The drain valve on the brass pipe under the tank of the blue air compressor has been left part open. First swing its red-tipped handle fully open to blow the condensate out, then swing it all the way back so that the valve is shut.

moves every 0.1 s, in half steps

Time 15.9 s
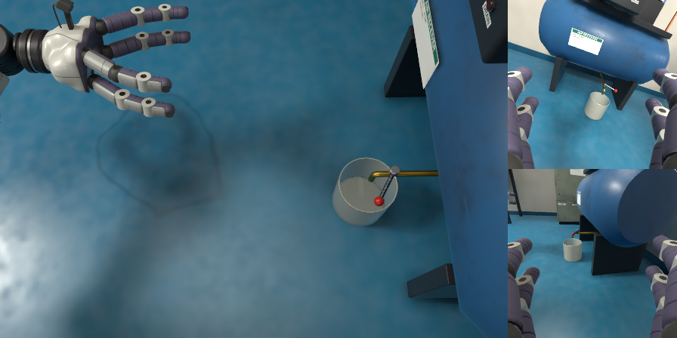C569 R554698182526507596596491475202t529383735i529616735m471616735r471384735e415704092 L455682377600507495498467405202t529617735i529383734m471383734r471617734e317690277

Lt500499500i500501500m500501500r500499500
L506500498501500502500t500488500i500512500m500512500r500488500
L518502496502502506500i500512500m500512500r500488500
L537504490504506511500t500490500i500511500m500511500r500489500
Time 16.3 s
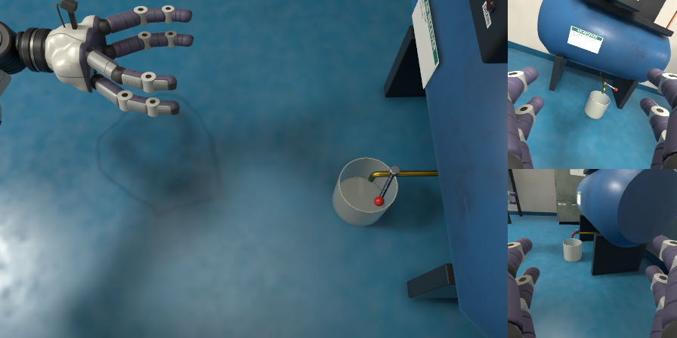C569 R554698182526507596596491475202t529383735i529616735m471616735r471384735e415704092 L458683377599510494497468405185t529605735i529395735m471395735r471605735e317689279

L559506482505510519500t500494500i500511500m500511500r500489500
L580508474507512525500t500495500i500511500m500511500r500489500
L591510468511514528500t500494500i500511500m500511500r500489500
L595512464511516530500t500493500i500511500m500511500r500489500e515476608
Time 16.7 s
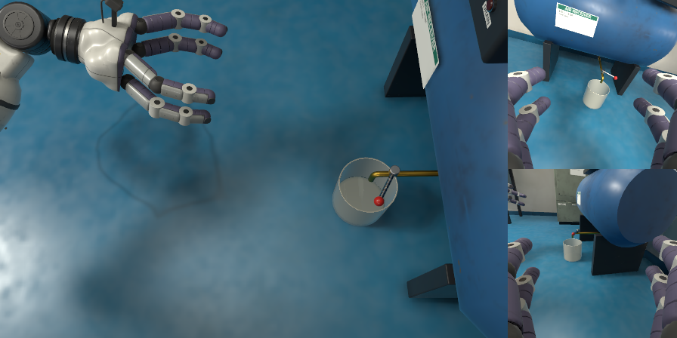C569 R554698182526507596596491475202t529383735i529616735m471616735r471384735e415704092 L475686370595528485493473404164t529597735i529408735m471408735r471592735e317686294

L596510460512518532500t500492500i500511500m500511500r500489500e528476615
L595512458514518531500t500492500i500511500m500511500r500489500
L596512455515518529500t500492500i500511500m500511500r500489500
L595514451514518527500t500491500i500512500m500512500r500488500
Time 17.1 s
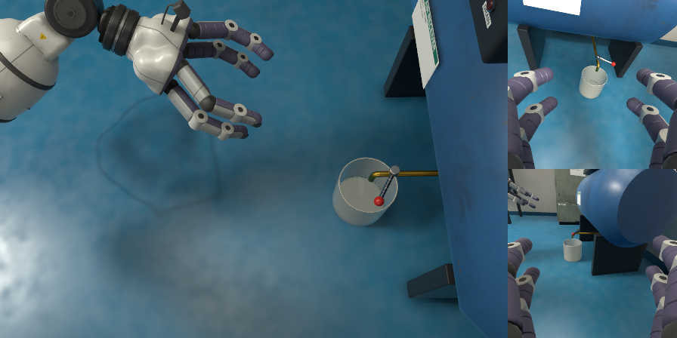C569 R554698182526507596596491475202t529383735i529616735m471616735r471384735e415704092 L496690360584549477485480403139t529587735i529422735m471422735r471578735e325681319

L594518448515518524500t500491500i500512500m500512500r500488500e579476596
L591520447517516522500t500491500i500512500m500512500r500488500e587480585
L590520443517516522500t500491500i500512500m500512500r500488500e595480575
L585522442518516519500t500490500i500512500m500512500r500488500e597482564
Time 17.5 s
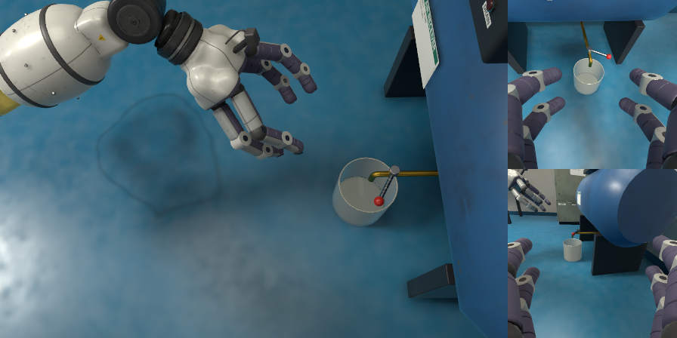C569 R554698182526507596596491475202t529383735i529616735m471616735r471384735e415704092 L515695349572565475476489404112t529575735i529437735m471437735r471563735e343676338

L584522440519516516500t500490500i500512500m500512500r500488500e600486550
L584530439520514514500t500489500i500512500m500512500r500488500e601492537
L582532435521514511500t500489500i500512500m500512500r500488500e600498520
L576536435522514509500t500488500i500512500m500512500r500488500e594504505
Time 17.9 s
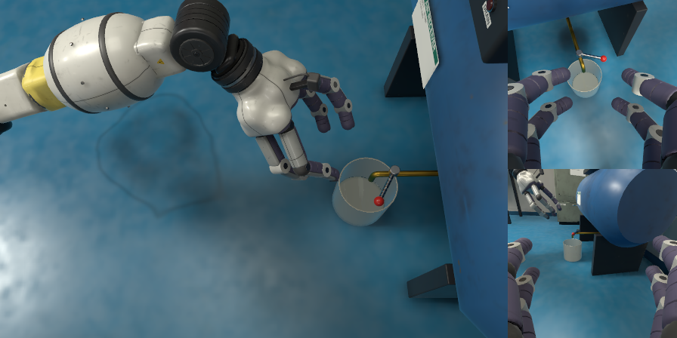C569 R554698182526507596596491475202t529383735i529616735m471616735r471384735e415704092 L532703335561576479466501406084t529560735i529452735m471452735r471548735e365674346

L573540434524512506500t500488500i500512500m500512500r500488500e589510492
L564542437525512503500t500488500i500511500m500511500r500489500e575514483
L557544440526512501500t500487500i500506500m500506500r500494500e564516476
L544540453522508500500t500487500i500504500m500504500r500496500
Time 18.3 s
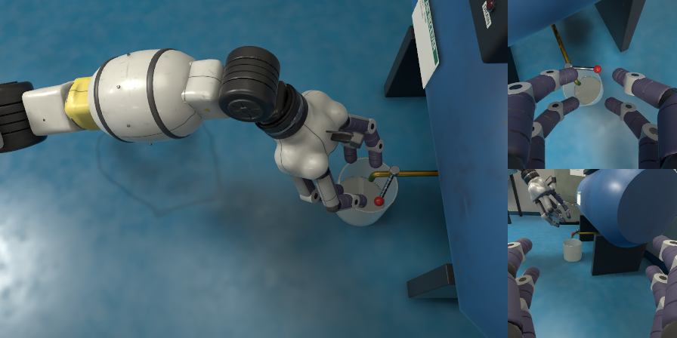C569 R554698182526507596596491475202t529383735i529616735m471616735r471384735e415704092 L544711325557581487459515410058t529546735i529463735m471463735r471537735e382676344

L532534465513506500500t500499499
L519524478506504498500t500495498i500510497m500510497r500490497
L510516486t500495500i500501500m500501500r500499500
L505510492t500492499i500508498m500508498r500492498
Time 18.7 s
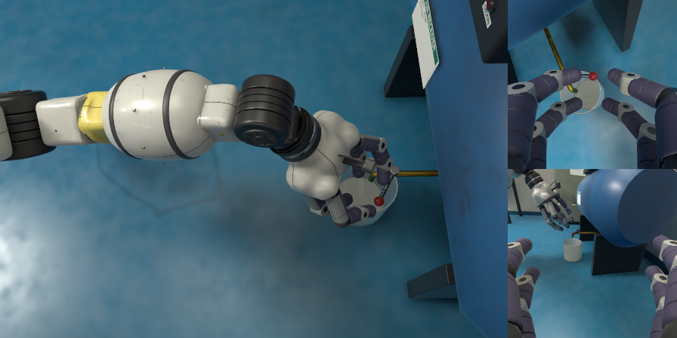C569 R554698182526507596596491475202t529383735i529616735m471616735r471384735e415704092 L549717319557582491456521413043t529537734i529468734m471468734r471532734e387678341

Lt500487497i500515495m500515495r500485495
Lt500499501i500496501m500496501r500504501
Lt500503502
hold
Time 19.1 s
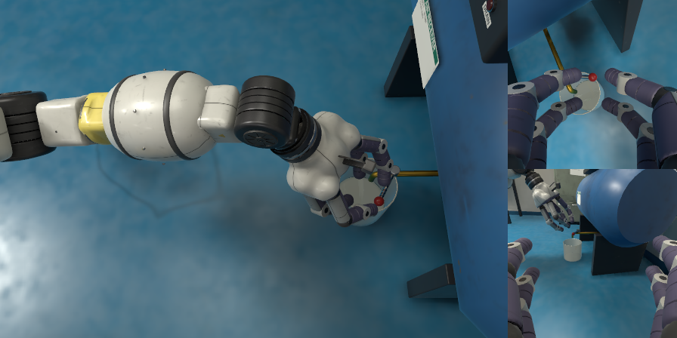C569 R554698182526507596596491475202t529383735i529616735m471616735r471384735e415704092 L549717319557581491456521413039t529533734i529469734m471469734r471531734e387678340

L504506499
L509514495
L514530486e509514479
L519544476500498500500e512520470
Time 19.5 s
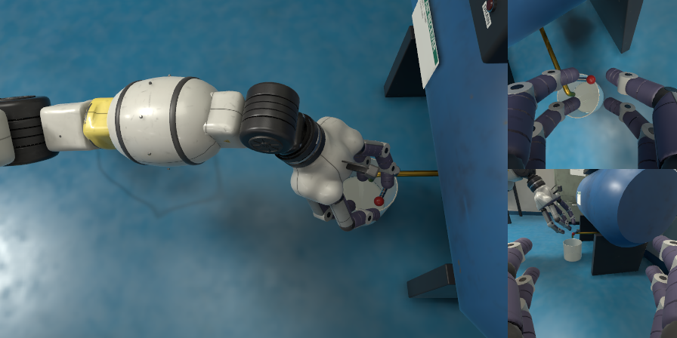C569 R554698182526507596596491475202t529383735i529616735m471616735r471384735e415704092 L551722317557581490456520413045t529535735i529465735m471465735r471535735e388679339

L524556472e515520467
L526556479e515518471
L520550490e509512478
L509544501e499508485
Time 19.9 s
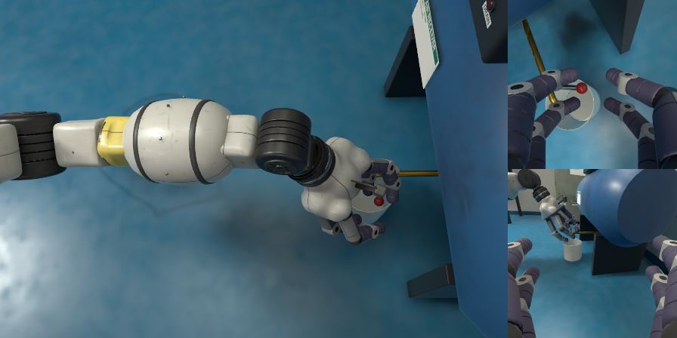C569 R554698182526507596596491475202t529383735i529616735m471616735r471384735e415704092 L556733314557582491456520412045t529535735i529465735m471465735r471535735e392683333

L495532510502502499500e489502498
L481524518504506500500
L475514524509514501500
L470512533515522505500
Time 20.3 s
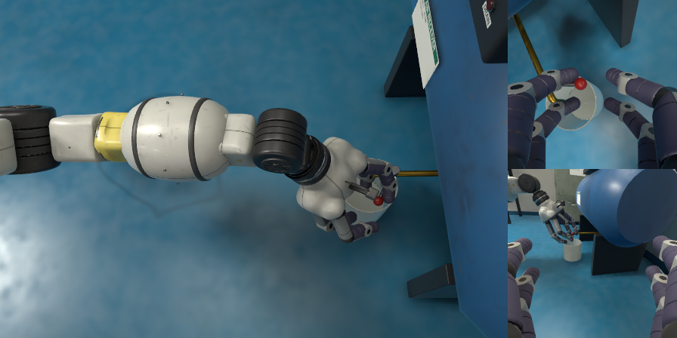C569 R554698182526507596596491475202t529383735i529616735m471616735r471384735e415704092 L554736316556582490449525418045t529535735i529464735m471465735r471535735e390681335

L466510541518526508500
R500500500 L468510544518528508500e493464550
L473510549517528506500e492464546
L476510550519528504500e490464547
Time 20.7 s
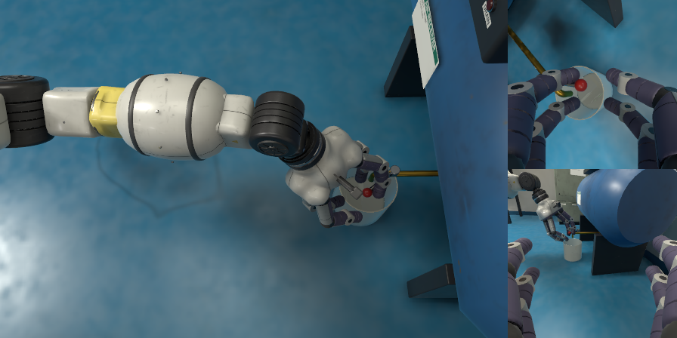C569 R554698182526507596596491475202t529383735i529616735m471616735r471384735e415704092 L549737323552585490431535437043t529535735i529466734m471465735r471535735e389674346

R500500500 L477510553518528502500i500499500e487464545
R501500502 L481510556517528500500e488464541
L486508559517526500500
L492508559517524500500i500497501
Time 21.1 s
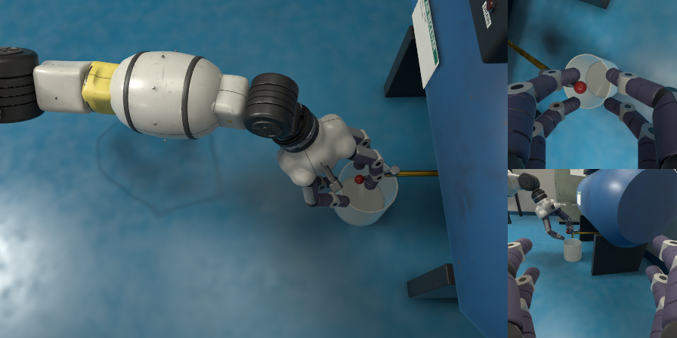C569 R554698182526507596596491475202t529383735i529616735m471616735r471384735e416704092 L546737332551585490419544462043t529535735i529467734m471465735r471535735e386666355

L494508553513522500500
L497506550511518500500i500496502
L498506541509510501500i500495502
L500506534507504502500i500495502
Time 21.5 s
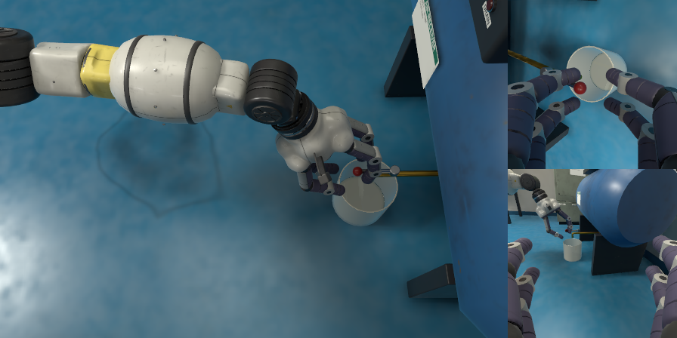C569 R554698182526507596596491475202t529383735i529616735m471616735r471384735e415704092 L546737337551585489415548480042t529535735i529467734m471465735r471535735e386660360

L499506530i500494502
hold
Li500493502
R500500500
Li500493502
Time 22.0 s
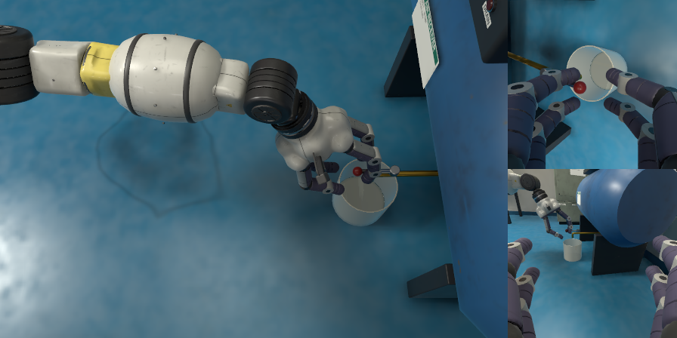C569 R554698182526507596596491475202t529383735i529616735m471616735r471384735e415704092 L546737337551585489415549482043t529535735i529466734m471465735r471535735e386659360

L500506523i500493503
L501504515i500492503
L504500499e507512489
L506494476499492503500e511516485
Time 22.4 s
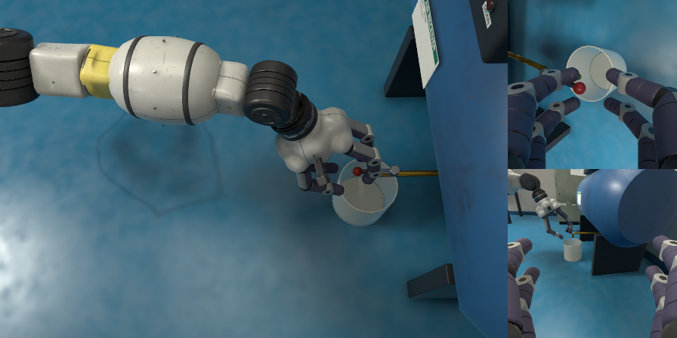C569 R554698182526507596596491475202t529383735i529616735m471616735r471384735e416704092 L546737336551586490415548480046t529535735i529463736m471465735r471535735e386660360

R500500500 L507490457e515518482
L511486443496494501500i500499500
R501502502 L510488447493486503500i500504498
L509490456486476503500i500505498
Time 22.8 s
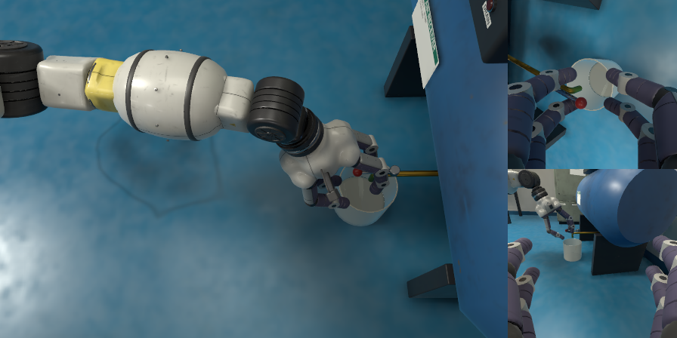C569 R554698183526507596596491475202t529383735i529616735m471616735r471384735e415704092 L547735328550586491416546471048t529535735i529461736m471464735r471535735e389664356

R498500501 L513488450482472503500
R499500498 L517488453482472503500e517536460
L519486454482472503500i500501500
R500500500 L524486455481472501500
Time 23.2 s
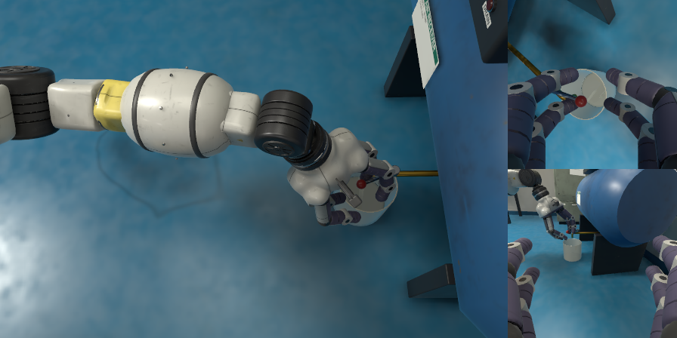C569 R554698182526507596596491475202t529383735i529616735m471616735r471384735e415704092 L550734321549586491424538448046t529535735i529464735m471464735r471535735e392671348

L529484459483474500500m500502499
L530484461482474498500
L535482461483474496500e520532452
L536482465483474494500
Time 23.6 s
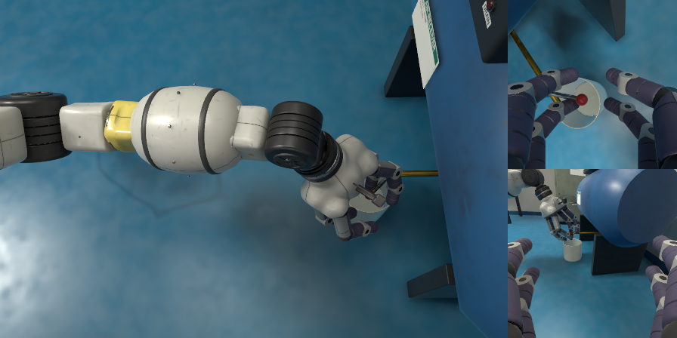C569 R554698182526507596596491475202t529383735i529616735m471616735r471384735e415704092 L555732314551585491441527424045t529535735i529464735m471464735r471535735e396677339

L537480469484474491500m500502499
L541478472483474489500
R499500498 L543476473482474487500
L545474479482476487500m500503499e513528448
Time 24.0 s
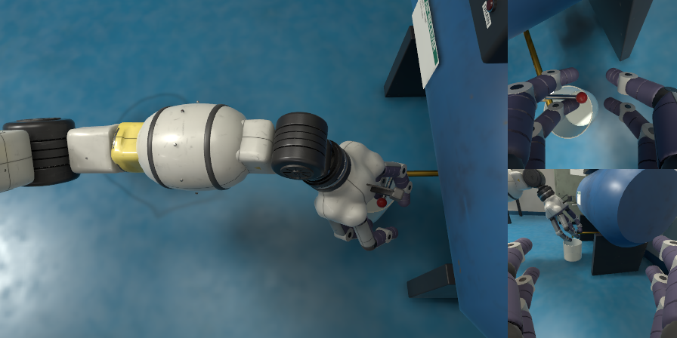C569 R554698182526507596596491475202t529383735i529616735m471616735r471384735e415704092 L562731310557582491462516409045t529535735i529464735m471463735r471535735e399683330

L547472482482476486500
L549470488484478485500m500504499
L548470491487480483500
L543470495490484485500m500504499
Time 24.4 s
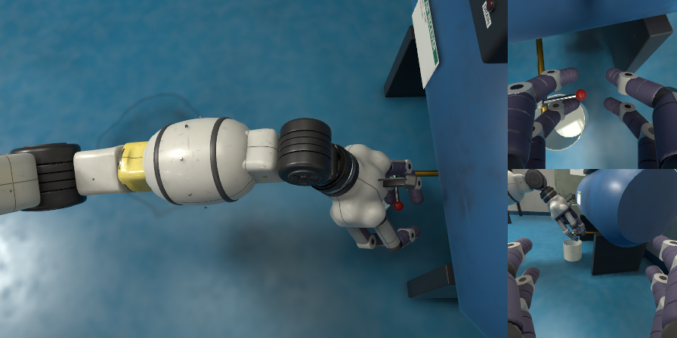C569 R554698182526507596596491475202t529383735i529616735m471616735r471384735e415704092 L569729309563577491479505402045t529535735i529464735m471464735r471535735e401689319

L535470497493490488500m500504499
L535470496498496488500
R500500500 L532470494
L530470495504506488500
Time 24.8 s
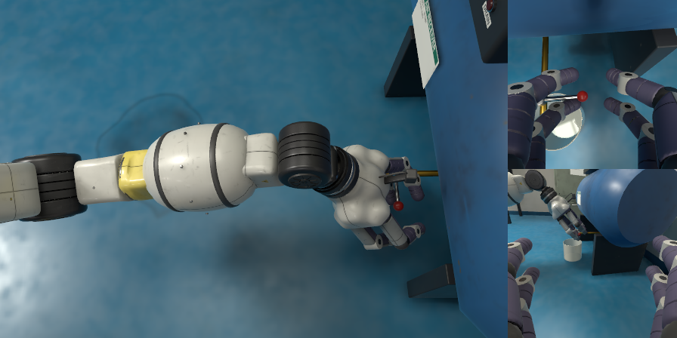C569 R554698182526507596596491475202t529383735i529616735m471616735r471384735e416704092 L570728310565576493489500401045t529535735i529464735m471466733r471535735e401691315

Lm500501501
hold
L529470493t500501500m500499502r500501500
L524474495t500513500i500488500m500486502r500513500
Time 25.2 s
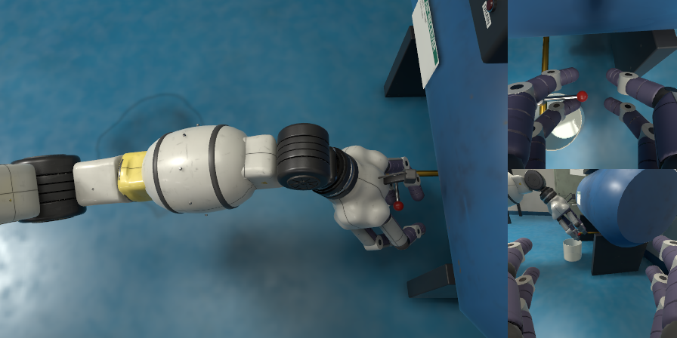C569 R554698182526507596596491475202t529383735i529616735m471616735r471384735e415704092 L570728310565576493490500401047t529536735i529464735m471465734r471536735e400691314

L516478496t500525500i500476500m500470501r500525500e498498507
R499500498 L502484499t500532500i500466500m500457500r500534500e485500510
L483488506t500535500i500463500m500438497r500537500e468500516
R500500500 L463482516506508493500t500535499i500462499m500431493r500538499e454496526
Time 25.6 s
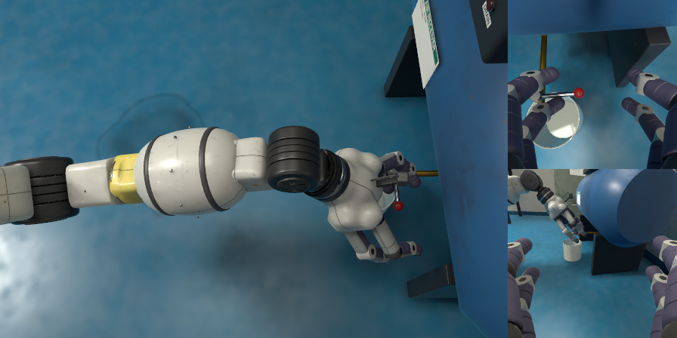C569 R554698182526507596596491475202t529383735i529616735m471616735r471384735e415704091 L567727309568573492488501401128t529577735i529424736m471419734r471576735e397692314

L448472515t500536499i500466499m500426485r500537499e447494531
R500500500 L435464514t500531500i500465499m500438483r500529500e442494533
L430456514t500521500m500483500e440492533
L428452512m500515511r500511500e439490532
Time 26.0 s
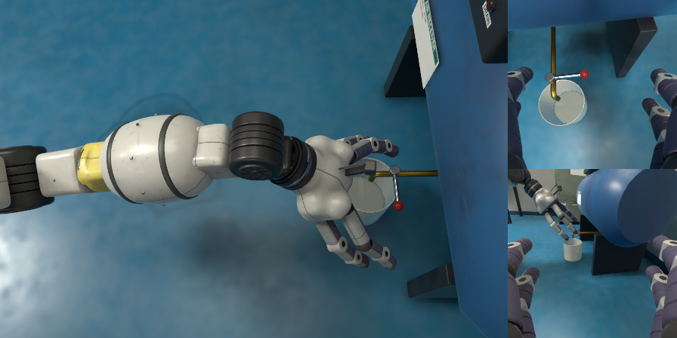C569 R554698182526507596596491475202t529383735i529616735m471616735r471384735e416704091 L553718312568573492486503401202t529615735i529383734m471361724r471611735e384691319

L426452513i500498500m500526514e441488531
R501500502 L428454512t500501499e443488530
L428454512m500507503r500501500e445486529
R501498502 L438458511e453484524
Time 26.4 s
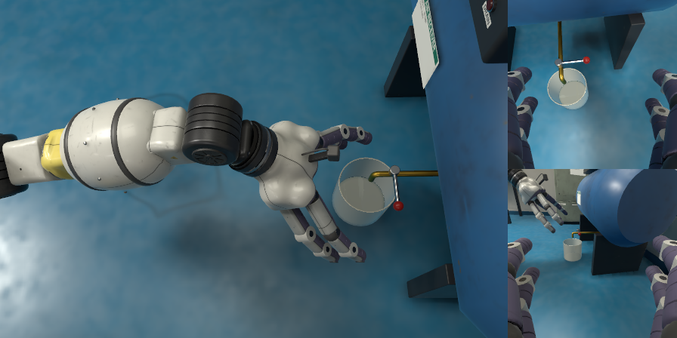C569 R554698182526507596596491475202t529383735i529616735m471616735r471384735e415704092 L537708314569572492486503401202t529617734i529383734m471382734r471617735e371689324

L445464508
L462476506t500500501
L474484505
L488490502
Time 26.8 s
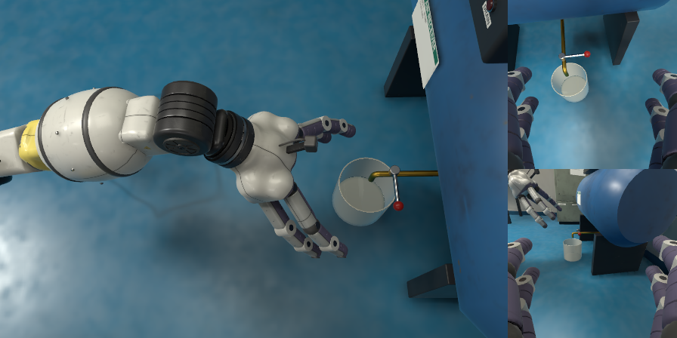C569 R554698182526507596596491475202t529383735i529616735m471616735r471384735e415704092 L530703315568572492485503401202t529617735i529383734m471383734r471617735e363687327

hold
L498500501
hold
hold
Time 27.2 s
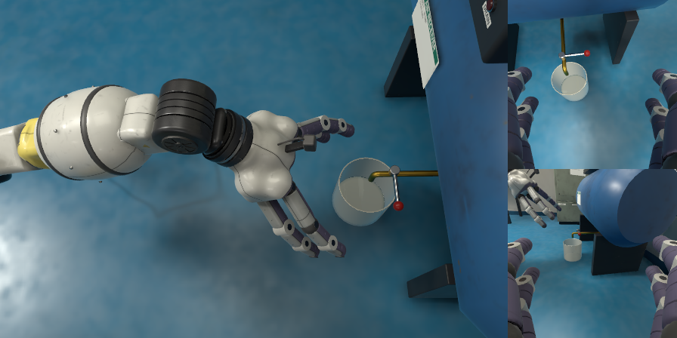C569 R554698182526507596596491475202t529383735i529616735m471616735r471384735e415704092 L529703315568573491485502401202t529617735i529383735m471383735r471617735e363686328

hold
hold
hold
hold
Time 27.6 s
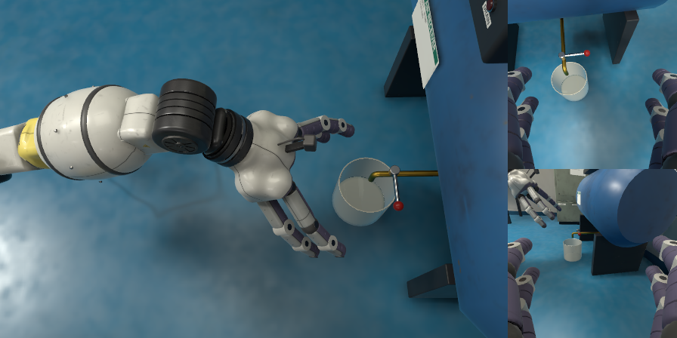C569 R554698182526507596596491475202t529383735i529616735m471616735r471384735e415704092 L529703315568573491485502401202t529617735i529383735m471383735r471617735e363686328

hold
hold
hold
hold
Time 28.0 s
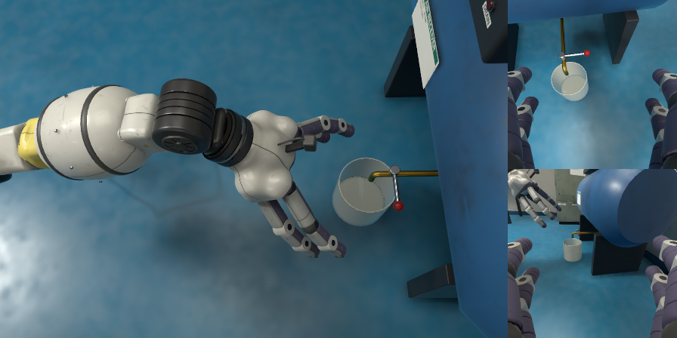C569 R554698182526507596596491475202t529383735i529616735m471616735r471384735e415704092 L529703315568573491485502401202t529617735i529383735m471383735r471617735e363686328

done
